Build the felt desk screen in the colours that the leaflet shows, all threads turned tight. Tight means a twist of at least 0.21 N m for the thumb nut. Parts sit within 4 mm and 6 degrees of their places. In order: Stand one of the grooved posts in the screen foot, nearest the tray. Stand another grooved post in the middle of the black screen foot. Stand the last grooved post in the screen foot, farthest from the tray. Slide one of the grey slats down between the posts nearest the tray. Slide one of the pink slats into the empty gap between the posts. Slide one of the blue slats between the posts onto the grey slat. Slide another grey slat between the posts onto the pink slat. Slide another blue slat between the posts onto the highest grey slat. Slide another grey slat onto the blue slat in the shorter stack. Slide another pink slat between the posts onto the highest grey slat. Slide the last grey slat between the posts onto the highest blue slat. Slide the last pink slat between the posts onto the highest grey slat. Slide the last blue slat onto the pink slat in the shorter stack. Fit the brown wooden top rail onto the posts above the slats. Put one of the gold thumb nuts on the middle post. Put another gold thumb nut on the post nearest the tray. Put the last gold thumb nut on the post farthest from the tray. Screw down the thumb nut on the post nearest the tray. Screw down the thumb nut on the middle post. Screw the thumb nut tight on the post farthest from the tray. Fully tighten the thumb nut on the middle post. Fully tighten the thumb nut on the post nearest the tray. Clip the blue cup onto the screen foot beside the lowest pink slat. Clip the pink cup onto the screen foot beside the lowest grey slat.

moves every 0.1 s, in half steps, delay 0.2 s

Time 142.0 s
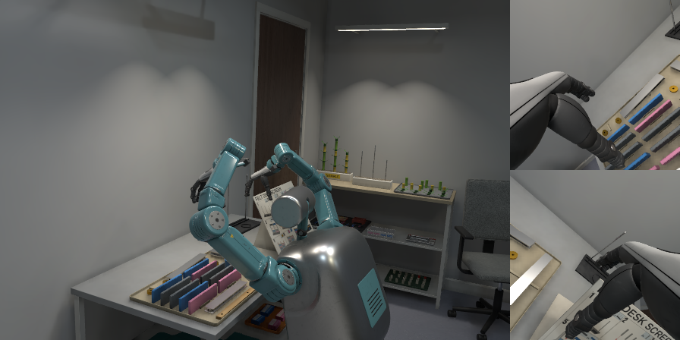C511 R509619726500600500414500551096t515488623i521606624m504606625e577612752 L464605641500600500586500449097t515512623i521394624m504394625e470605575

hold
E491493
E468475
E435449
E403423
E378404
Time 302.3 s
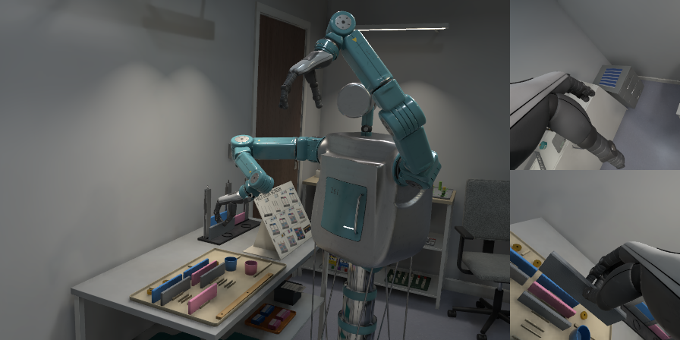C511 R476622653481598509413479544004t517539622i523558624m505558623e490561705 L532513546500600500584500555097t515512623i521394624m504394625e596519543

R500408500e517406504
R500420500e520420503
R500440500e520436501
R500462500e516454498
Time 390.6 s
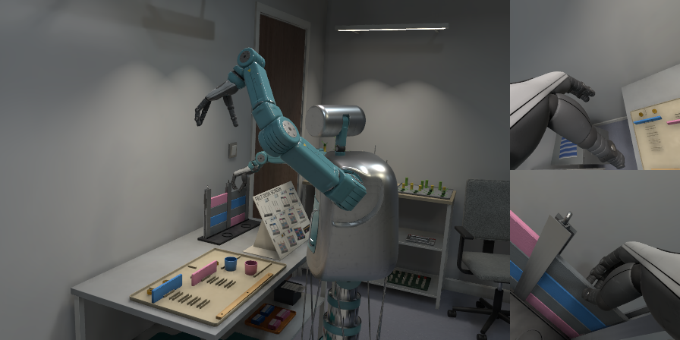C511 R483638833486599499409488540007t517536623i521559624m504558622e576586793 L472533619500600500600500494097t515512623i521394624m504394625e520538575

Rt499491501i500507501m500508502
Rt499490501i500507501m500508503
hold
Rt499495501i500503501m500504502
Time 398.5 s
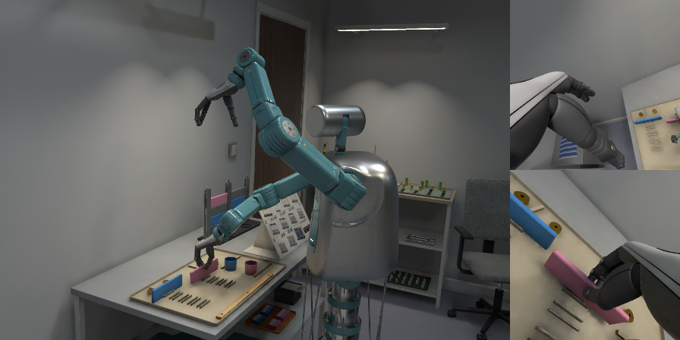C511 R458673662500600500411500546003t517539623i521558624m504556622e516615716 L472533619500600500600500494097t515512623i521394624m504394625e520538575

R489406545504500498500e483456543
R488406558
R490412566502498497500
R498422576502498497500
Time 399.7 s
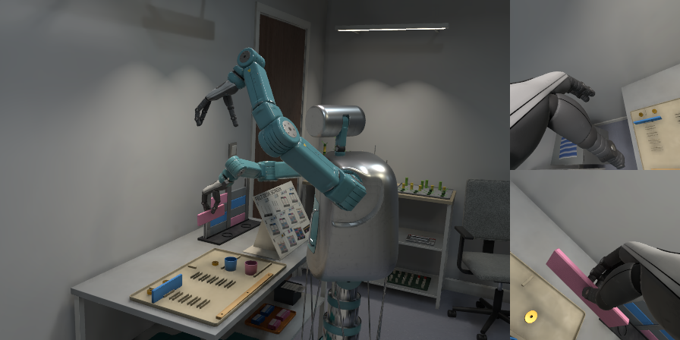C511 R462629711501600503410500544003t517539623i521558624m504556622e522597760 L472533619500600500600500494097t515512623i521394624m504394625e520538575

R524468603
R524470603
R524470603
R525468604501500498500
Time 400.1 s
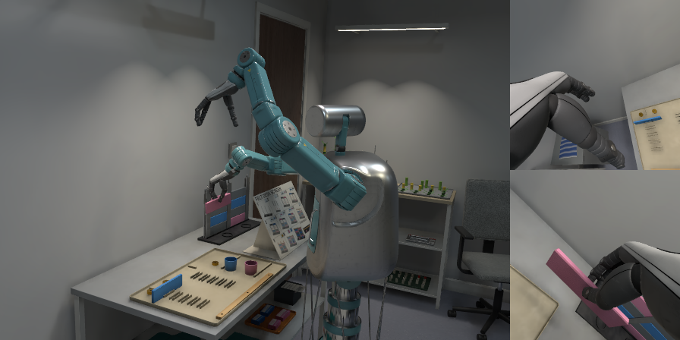C511 R467622734502600504410500544003t517539623i521558624m504556622e535593775 L472533619500600500600500494097t515512623i521394624m504394625e520538575

R525468604
R524468603503500499500e570474543
R523470605
R523472605
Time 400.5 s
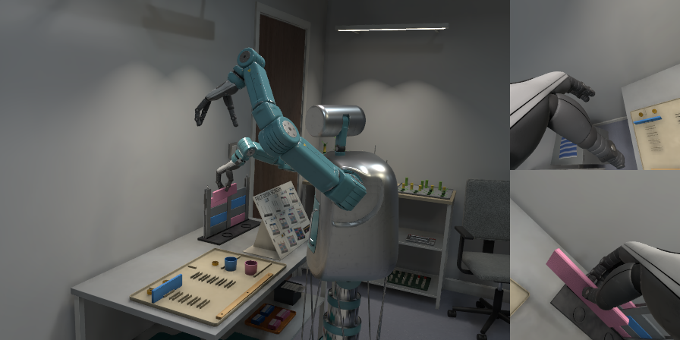C511 R472616753503600504410501544003t517539623i521558624m504556622e550588785 L472533619500600500600500494097t515512623i521394624m504394625e520538575

R521476607
R519478608501500498500
R518482609
R516484608503500499500
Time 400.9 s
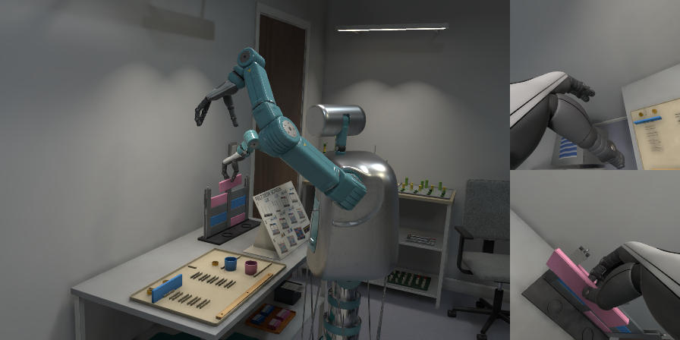C511 R477610779504600505410501544003t517539623i521558624m504556622e563585791 L472533619500600500600500494097t515512623i521394624m504394625e520538575

R516488608
R513490609
R512494611
R512496611503500499500
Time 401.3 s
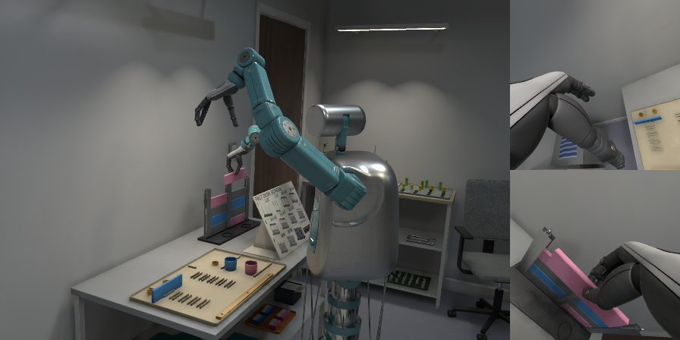C511 R481607802504600506410501544003t517539623i521558624m504556622e569583793 L472533619500600500600500494097t515512623i521394624m504394625e520538575

R510496609
R508498599503500499500
R505504580
R497512552
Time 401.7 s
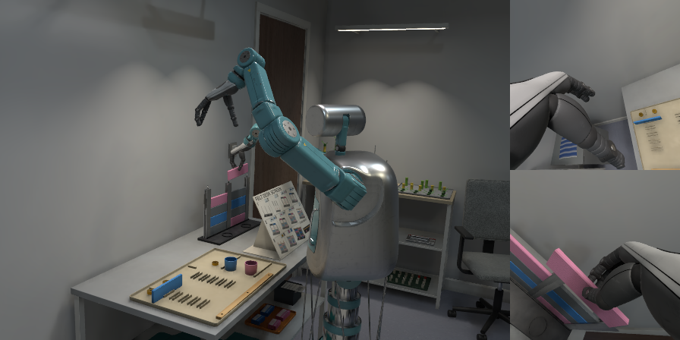C511 R483607825505600507410501544003t517539623i521558624m504556622e568583792 L472533619500600500600500494097t515512623i521394624m504394625e520538575

R491518527
R493514512503500499500
hold
hold
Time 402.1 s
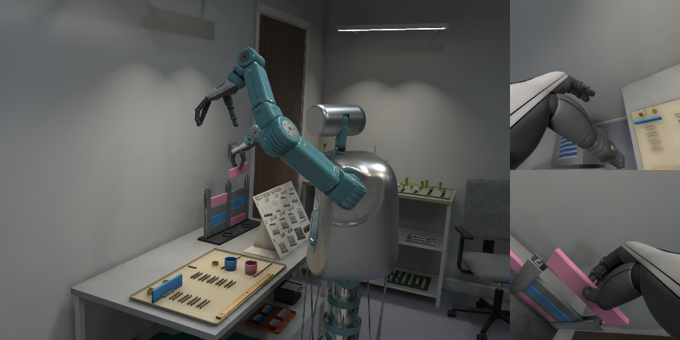C511 R482609833505600507410501544003t517539623i521558624m504556622e564583791 L472533619500600500600500494097t515512623i521394624m504394625e520538575

hold
hold
hold
R498500499
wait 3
R501502498499496502500
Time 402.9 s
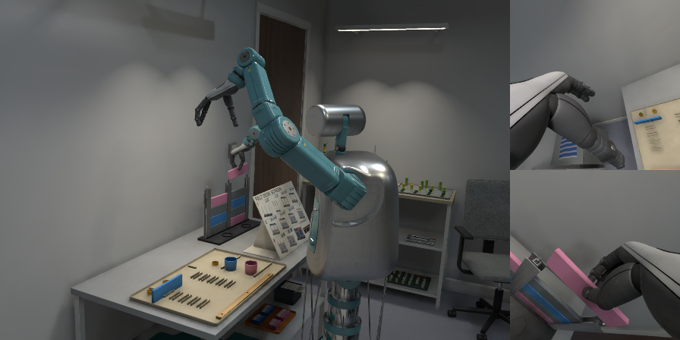C511 R482610833505600508410501544003t517539623i521558624m504556622e564583791 L472533619500600500600500494097t515512623i521394624m504394625e520538575

R501506498498494503500
R502512501495490504500
R502514501494488506500
R503516502497492505500
R502518501498496503500
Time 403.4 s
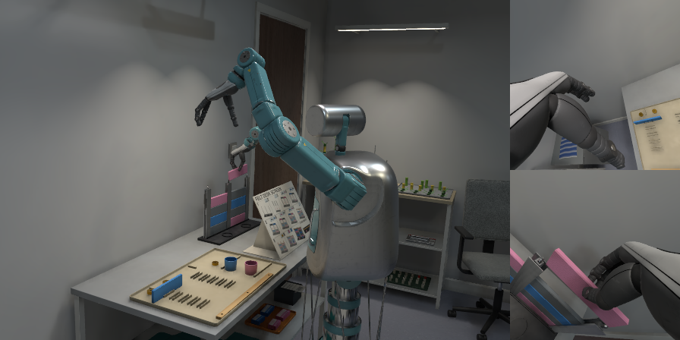C511 R482611832502600506408500539003t517539623i521558624m504556622e566584792 L472533619500600500600500494097t515512623i521394624m504394625e520538575

R500520500
R500520500
R498512496
R499506495
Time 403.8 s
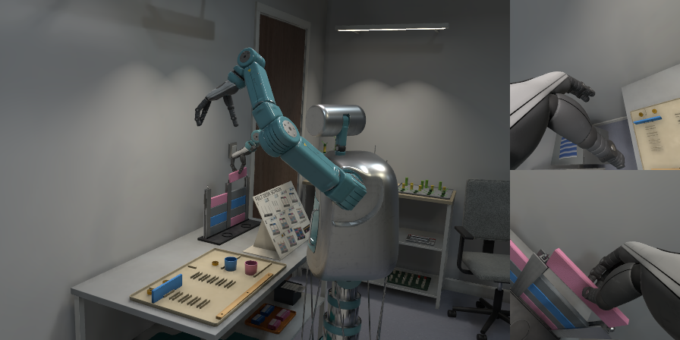C511 R482616833500600504407498536003t517539623i521558624m504556622e567585792 L472533619500600500600500494097t515512623i521394624m504394625e520538575

R499504497497500501500
R500504500496500502500
R499508502493500503500
R502510504492500505500
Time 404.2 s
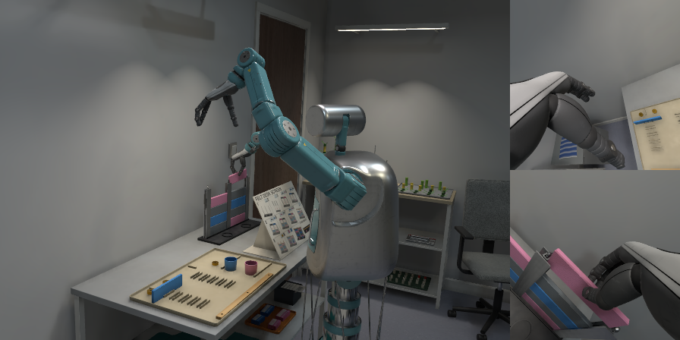C511 R482617832500600503407498536003t517539623i521558624m504556622e568585792 L472533619500600500600500494097t515512623i521394624m504394625e520538575

R502510504492500505500
R501510503492500505500
R501514503
R501518503
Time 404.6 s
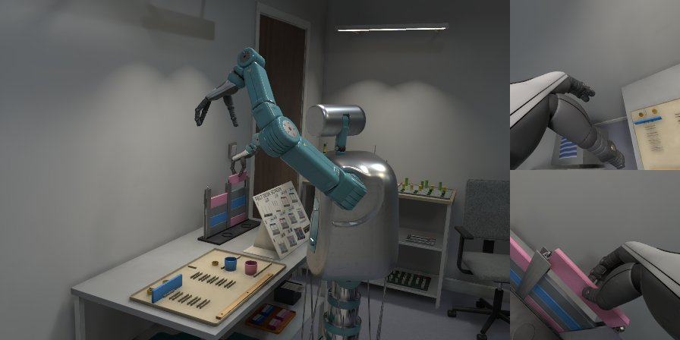C511 R482619833497600498407498536003t517539623i521558624m504556622e568586792 L472533619500600500600500494097t515512623i521394624m504394625e520538575

R502514501
hold
hold
hold
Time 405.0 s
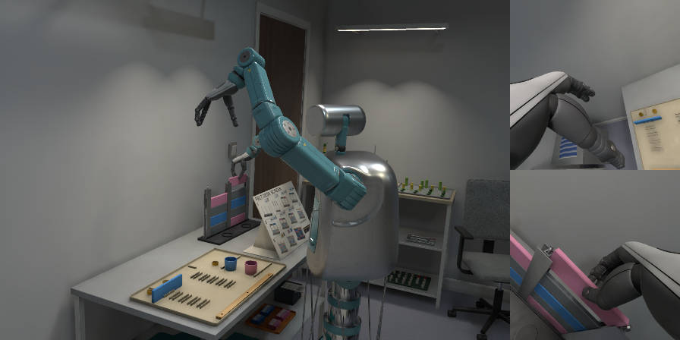C511 R482622833496600497407497536003t518539623i521558624m504556622e569586792 L472533619500600500600500494097t515512623i521394624m504394625e520538575

R500512500
R500524500
R500528500
R500524500
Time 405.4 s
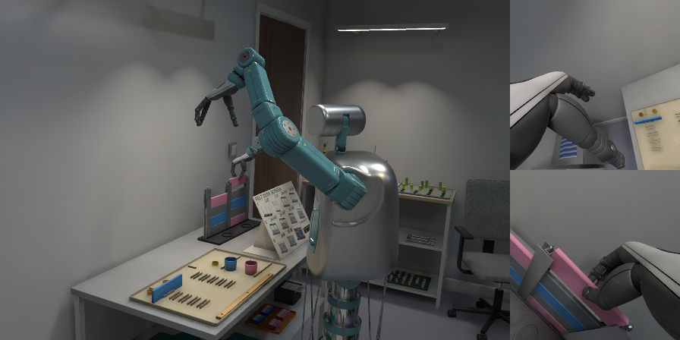C511 R482625833496600497407497536003t518539623i521558624m504556622e569587792 L472533619500600500600500494097t515512623i521394624m504394625e520538575

R500514500
hold
hold
Rt500507498i500496499m500497499
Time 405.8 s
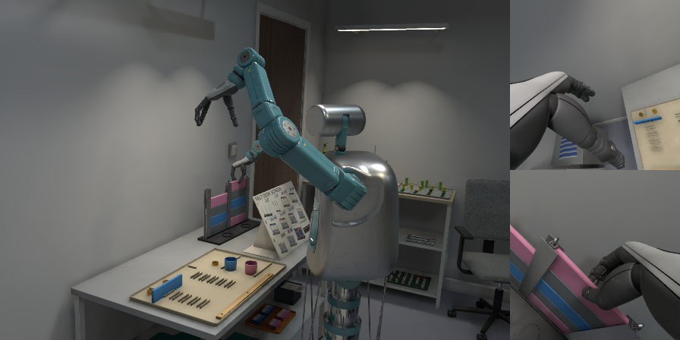C511 R482627833496600497407497536004t518539623i521558624m504556622e570587792 L472533619500600500600500494097t515512623i521394624m504394625e520538575

Rt499500500i500499500m500499500
R500502500t500499500i500501500m500501500
Rt500499500i500502500m500502500
Rt500499500i500503500m500503500
Rt500498500i500503500m500503500
Rt499490500i500508500m500508501
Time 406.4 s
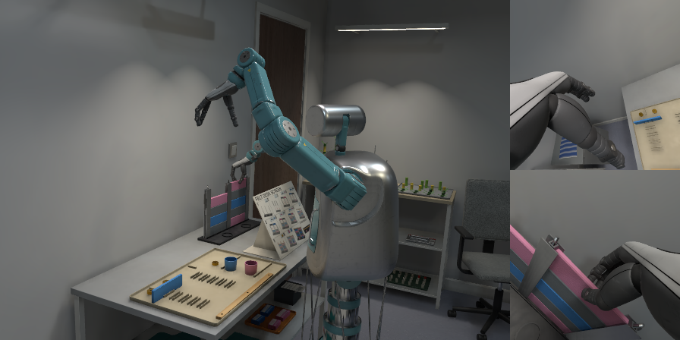C511 R482627833496600497407497536008t517537623i522561624m504558622e570587792 L472533619500600500600500494097t515512623i521394624m504394625e520538575

Rt499490501i500507501m500508502
Rt498491501m500507502
Rm500504502
R500492500
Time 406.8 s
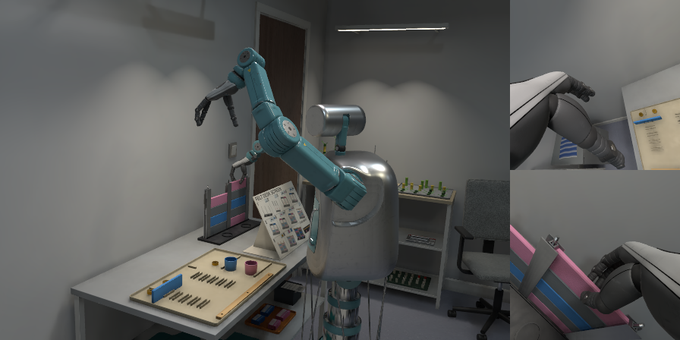C511 R482628833496600497407497536025t516527624i522568625m504566624e570587792 L472533619500600500600500494097t515512623i521394624m504394625e520538575

R500476500t500498500m501502500
R500452500t500499500m501501500
R500428500e486480501
R501416498i500501500e485476498
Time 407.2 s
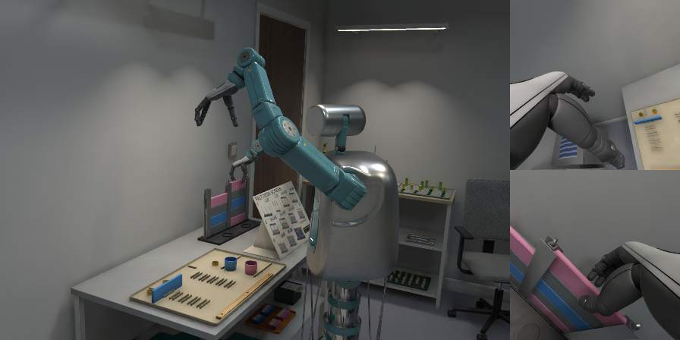C511 R483624833496600497407497536029t515525624i522569625m504569625e569586792 L472533619500600500600500494097t515512623i521394624m504394625e520538575

R505418496
R520440491
R545468480
R553490474
